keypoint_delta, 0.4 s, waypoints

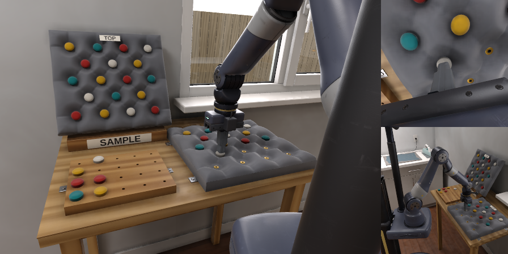R 111 328 654, 0 100 0, 93 0 37, 0. Base. Camera 359, 2 37 93, 100 -5 0

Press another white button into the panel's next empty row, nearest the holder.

R491482495462499485536500515 B500500500
